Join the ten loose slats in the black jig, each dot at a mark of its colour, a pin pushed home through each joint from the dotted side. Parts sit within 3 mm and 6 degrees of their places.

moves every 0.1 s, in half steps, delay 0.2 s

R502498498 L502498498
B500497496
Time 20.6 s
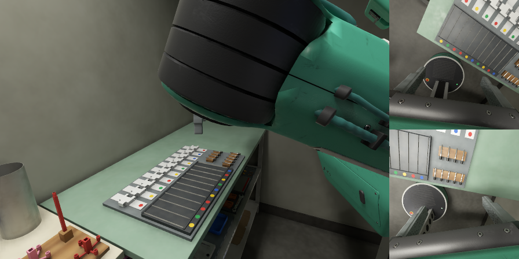C518 R549552480501600500510500599110e635503514 L503541387500600501510499599110e510498295

B499489486
B498478471
B497467457
B496458445
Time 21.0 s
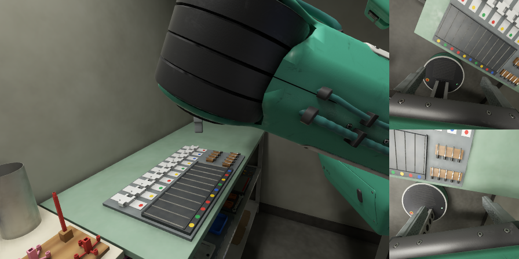C518 R554552486501600501514499599110e642503518 L504541395500600501514499599110e508498304

B494451436
B493446429
B493443424
B493443424
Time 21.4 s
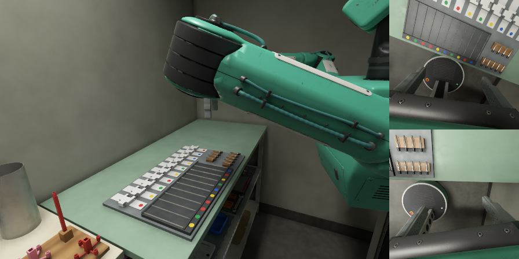C518 R579553513501600500529500596110e665503528 L516541431501600501529499596110e505498333

B492445426
B493450433
B495455440
L497498491 B496463451
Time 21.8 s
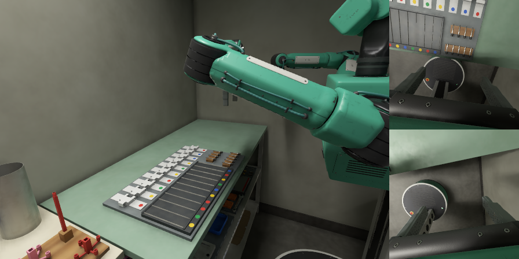C518 R620553543501600499549500587110e708503539 L541541476500600500549500587110e509498383

B497474465
B499485479
hold
hold
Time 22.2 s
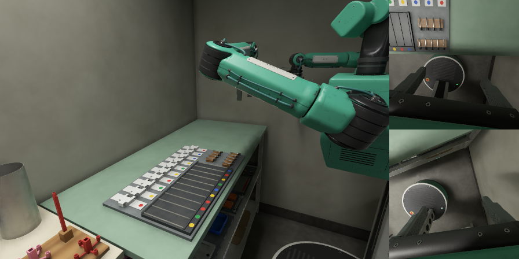C518 R648553556500600499560500580110e737502540 L560541500500600500560500580110e518498414

hold
hold
hold
L485512494500488500460
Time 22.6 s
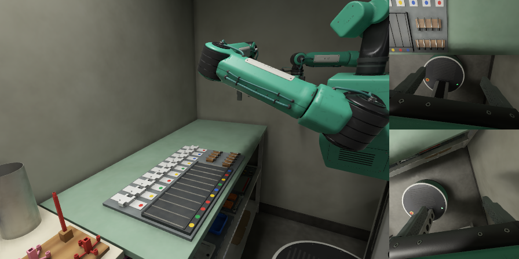C518 R648552555501600500561500580110e740503540 L560541500501600500560499580110e518498418

L456530485500476500460
L427550476500460500460
L409564472500448500478
L403572471500440500500
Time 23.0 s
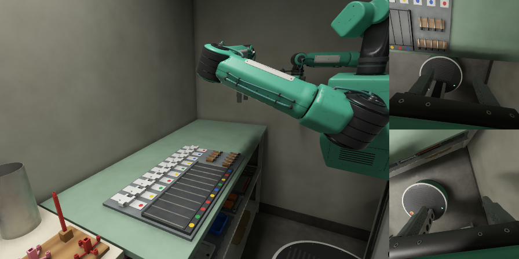C518 R649552556501600500561500580110e740503540 L555545499500600500551500586070e517499415

L399576470500438500500
L399576470500438500500e471534451
L400574468500440502500
L400574468500440502500
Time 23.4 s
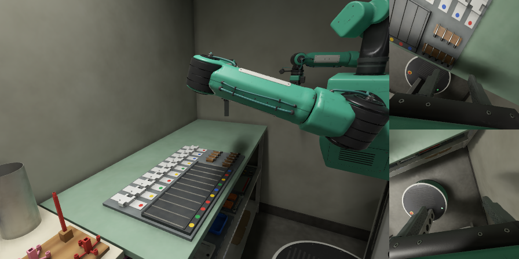C518 R648553556501600500561500580110e740503540 L531563492501600500504500600057e507508402

L399574470502440502500
L397576470502438502500
L397576470500438500500
R501498496 L399576470500440500500
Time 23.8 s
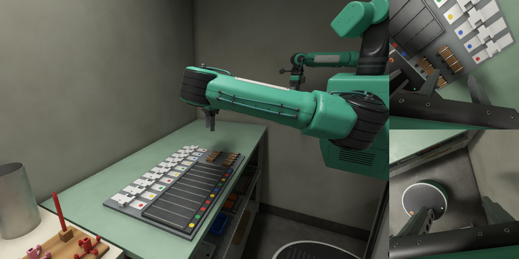C518 R648552556501600500561500580110e740503540 L510579486500600500461500592057e503516393

L399574472500440502500e492532487
L401574472500440502500
L407568473500444502500
L427554476500456502500
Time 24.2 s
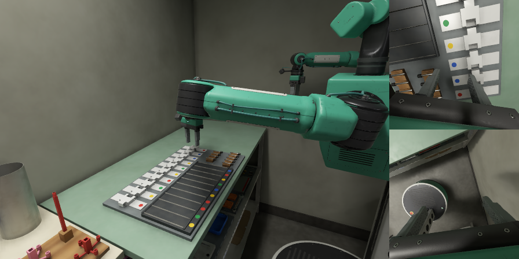C518 R648552556501600500561500580110e740503540 L488595480500600499425501566057e501524390

L450536482500468502500
L475518492502484500500
L492504497
hold
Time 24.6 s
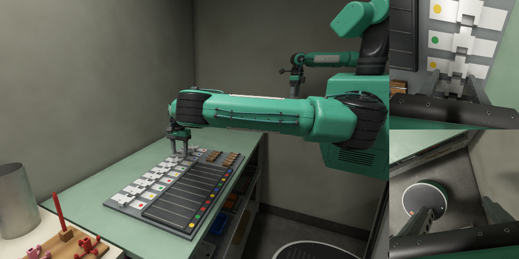C518 R648552556501600500561500580110e740503540 L477604477500600499411501546057e500529389

hold
hold
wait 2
L503496496
hold
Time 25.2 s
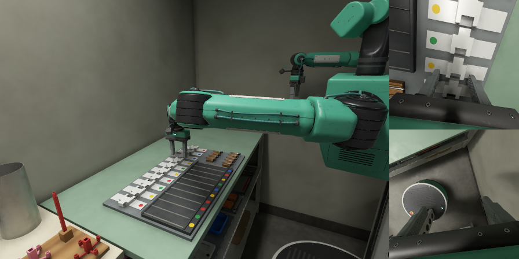C518 R648552556501600500561500580110e740503540 L477604477500600500411500546057e500529389

hold
hold
L492508497
L489518494502500502500
L493522495
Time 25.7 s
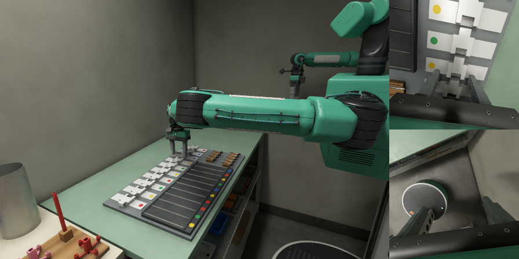C518 R648552556501600500561500580110e740503540 L477604476500600500411500546057e500530389

L499520496
L500518498
L500516498
L500510498
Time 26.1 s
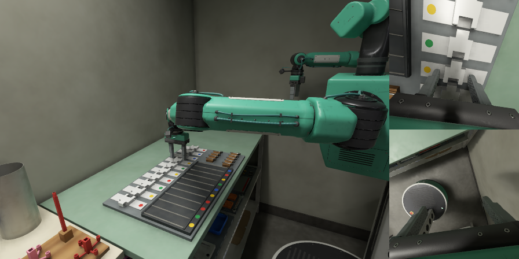C518 R648552556501600500561500580110e740503540 L475609476499600500411499546057e500532389

L500504498500500500475
L500500498
L500500498
hold
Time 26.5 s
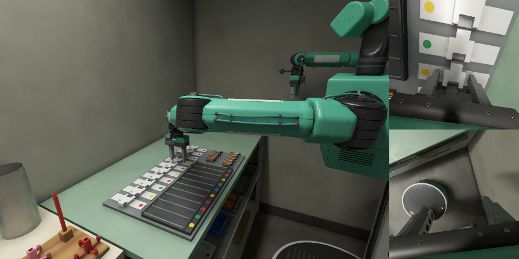C518 R648552556501600500561500580110e740503540 L475611476499600500411499546042e500533389

L500496498
L500472498
L501448492
L500446460
L500462421
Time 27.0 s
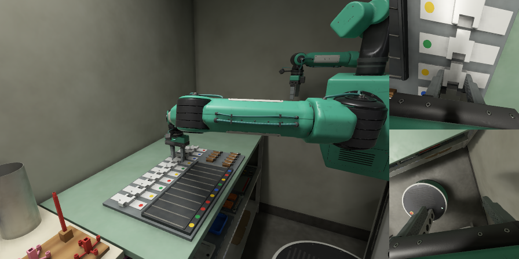C518 R648553556501600500561500580110e740503540 L475609476499600500411499546041e500532389

L497480388
L495494374e502488387
L498500370
L500500368
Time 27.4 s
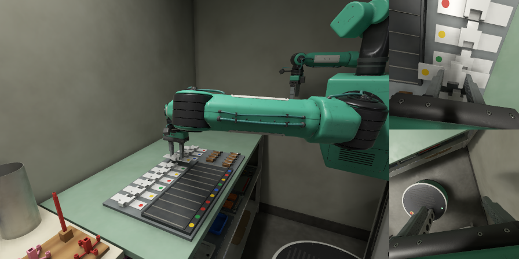C518 R648552556501600500561500580110e740503540 L475601462499600500411499546041e499527374

L498498368
L498500368
L498500368
L498500370e543510391
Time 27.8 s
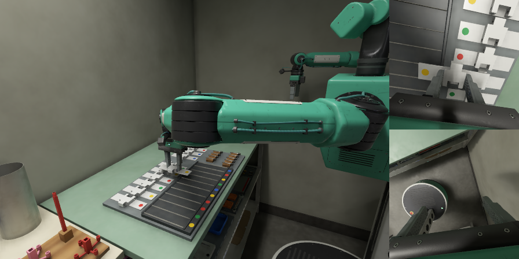C518 R648552556501600500561500580110e740503540 L475601432499600501411499546041e504528342

L498500370e548512398
L498500370e557518398
L498498372e559518410
L499498380
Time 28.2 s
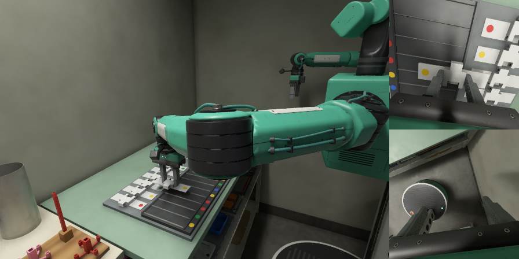C518 R648552556501600500561500580110e740503540 L474602404499600501411499546041e515531318

L501498405
L500500435
L499498467
hold
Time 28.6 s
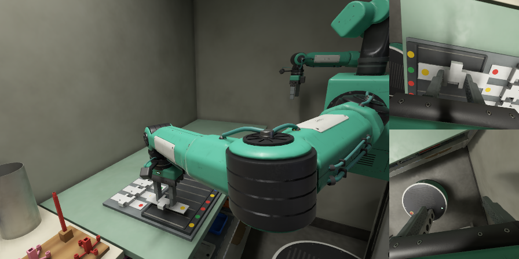C518 R648552555501600500561500580110e739503540 L474602383499600501411499546041e525534306

hold
hold
L502506498
L502514498498500500500
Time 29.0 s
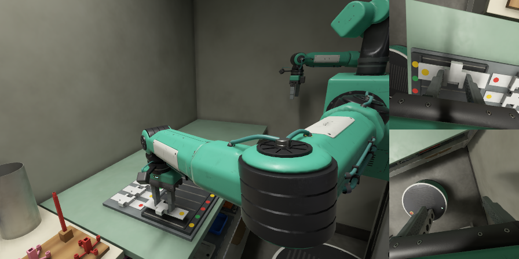C518 R648552556501600500561500580110e739503540 L474602379499600500411499546041e527535303

L502520498
L502520498
L502518498
L502514498
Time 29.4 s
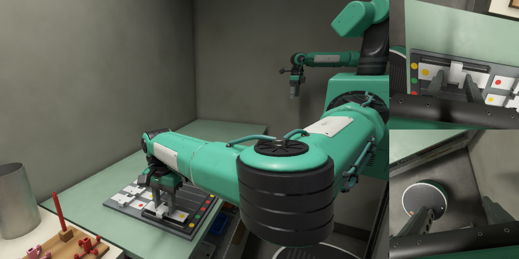C518 R648552555501600500561500580110e739503540 L474605379500600499411500546041e526535304

L502508500
hold
hold
L500500500500500500513
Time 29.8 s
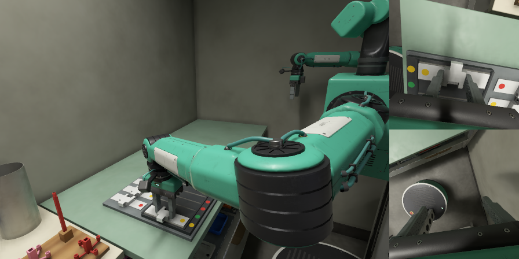C518 R648552555501600500561500580110e739503540 L474608379499600499411500546041e526536304

hold
hold
L502498498
L502486498
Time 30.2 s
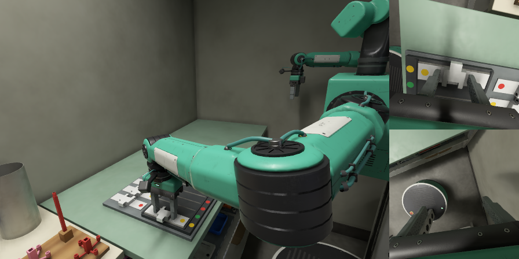C518 R648552556501600500561500580110e739503540 L474608379499600499411500545054e526536304

L502466498
L493462519
L476480553
L458496585500500500503
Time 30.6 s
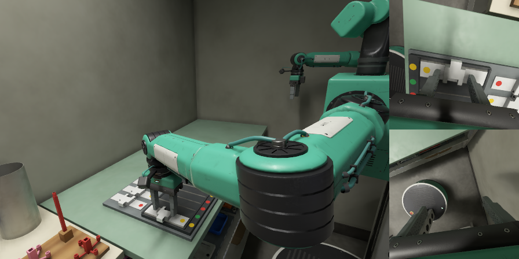C518 R648552555501600500561500580110e739503540 L473603380499600500411500545054e526535305

L450504601e430474598
L447506605
L447504607
L449506605502500500500
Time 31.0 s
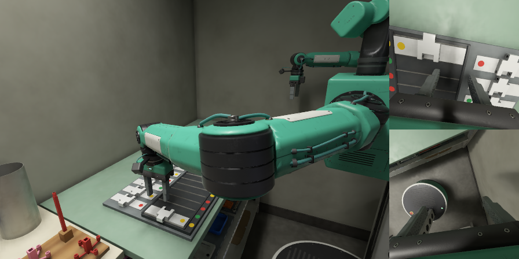C518 R648552556501600500561500580110e739503540 L463604400500600499411500545057e512531323

L449506603
L456504590e466498602
L467502566e478500577
L482500536e489502545
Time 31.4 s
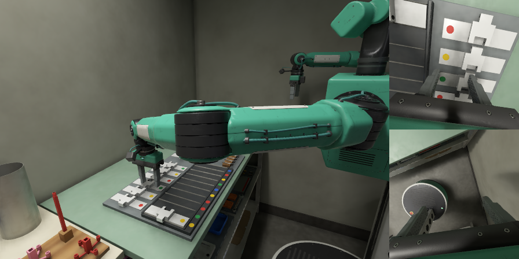C518 R648552556501600500561500580110e740503540 L453605419500600500411500545057e504530341

L494500511e495500521
L498498500e499500506
hold
hold
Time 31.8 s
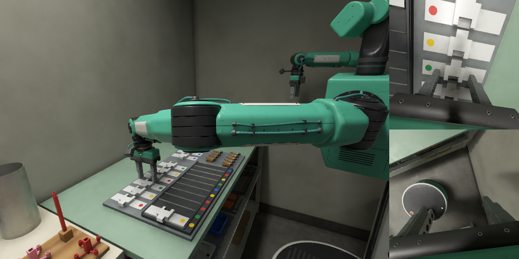C518 R648552556501600500561500580110e740503540 L450606426500600500411500545057e501530351

L500510498
L500522498
L500526498502500500500
L502520498
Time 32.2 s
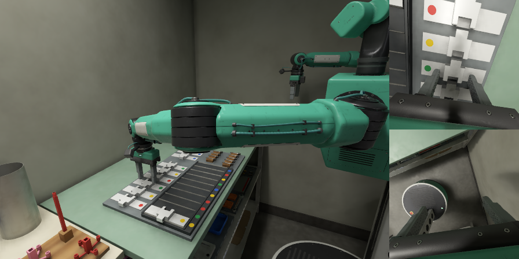C518 R648552556501600500561500580110e740503540 L449608426500600500411500545057e501531352

L502512498
hold
hold
L500498498500500502474
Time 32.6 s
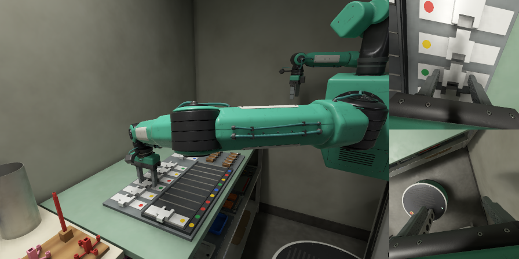C518 R648552556501600500561500580110e740503540 L449611426500600501411499545057e501532352

hold
L500498498500500500500
hold
L502494500
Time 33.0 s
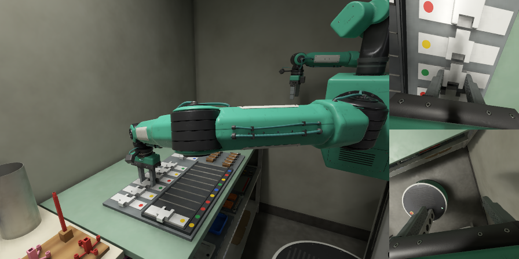C518 R648552556501600500561500580110e740503540 L449611426499600501411499545041e501532352

L502472498
L505448495
L521450471
L541468444
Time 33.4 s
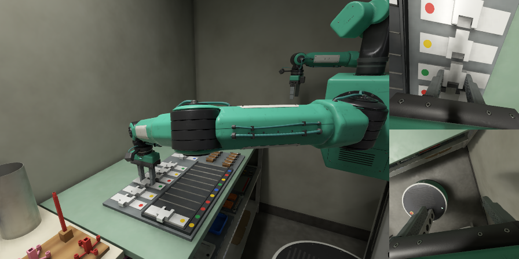C518 R648552556501600500561500580110e740503540 L450606426499600501411499546041e501530350

L557486422
L565496411e535496408
L569502406498500498500
L569500408
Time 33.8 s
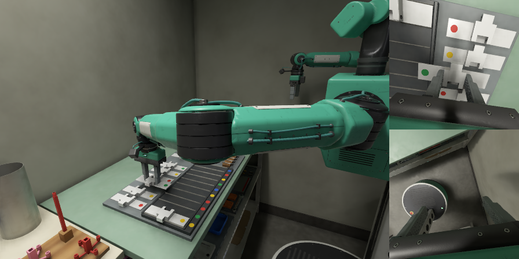C518 R648552556501600500561500580110e740503540 L458602414499600501411499545041e505529338

L569500410
L562500417
L549502435
L533500457
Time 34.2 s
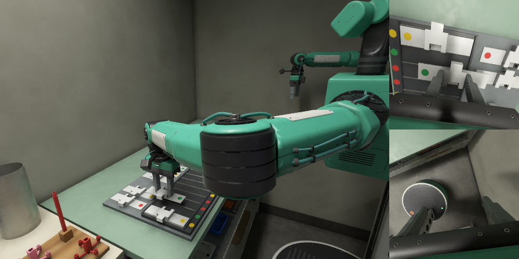C518 R648552556501600500561500580110e740503540 L473602395499600500411499546041e516531317

L518498478
hold
hold
hold
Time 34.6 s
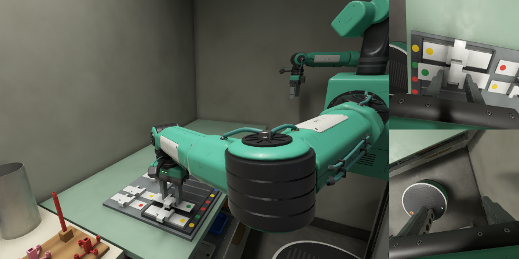C518 R648552556501600500561500580110e739503540 L478603387500600500411500545041e523534307

L502504500
L502510500
L500516500
L500518498
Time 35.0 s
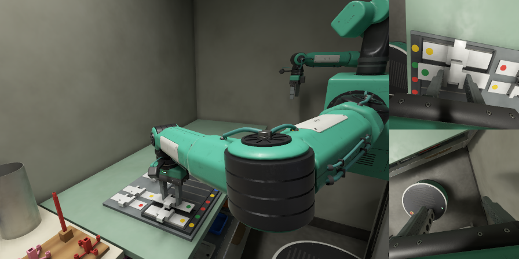C518 R648552556501600500561500580110e739503540 L478604387500600500411500545041e523534307

L500518498
L502516498
hold
L502504498
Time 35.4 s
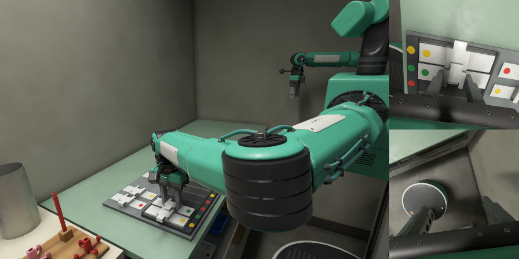C518 R648552556501600500561500580110e739503540 L478608387500600500411500545041e523535308

hold
hold
L500500498500500500513
hold
hold
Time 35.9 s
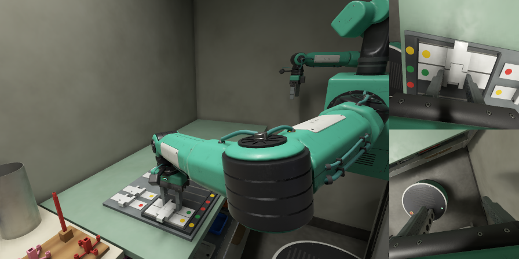C518 R648552556501600500561500580110e739503540 L478608387500600500411500545041e523535308

L502498500
L502494500
L502476500
L496460501
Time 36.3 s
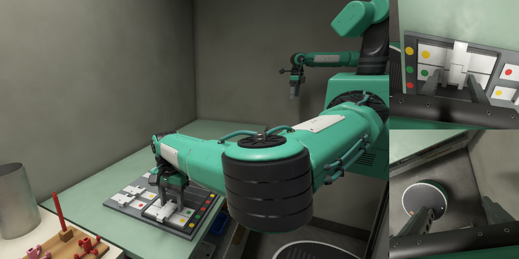C518 R648552556501600500561500580110e739503540 L478609387500600500411500545054e523535308

L462470512
L421490526500500500503e459478554
L393504536
L380506540
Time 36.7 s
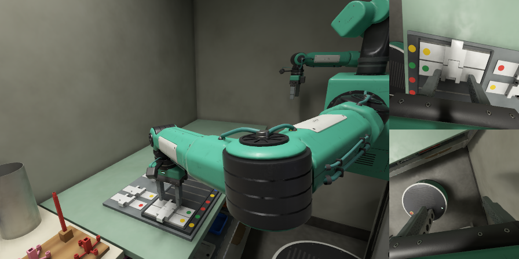C518 R649552555501600500561500580110e739503540 L475603388500600500411499545054e522534309

L380508540
L385506539
L410504530
L438504521
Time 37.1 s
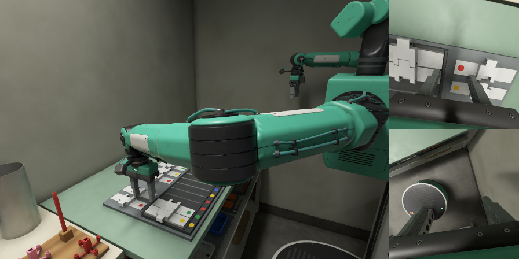C518 R648552556501600500561500580110e739503540 L451605396500600500411500545057e510531327

L468502509
L491500503502500502500
hold
hold
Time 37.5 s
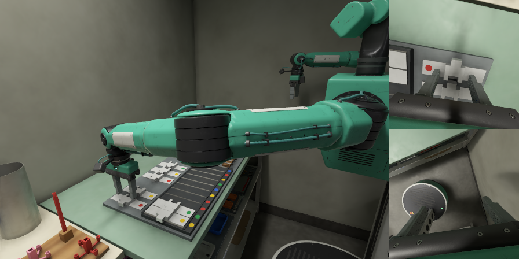C518 R648552556501600500561500580110e740503540 L437606401500600500411500545057e504532340

L502510498
L504522499e497502508
L504526499
L502518498
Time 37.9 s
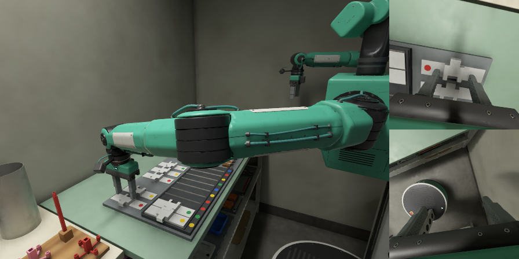C518 R648552556501600500561500580110e740503540 L437606401499600501411499546057e504532340

L502510498
L500504498500500502474
hold
hold
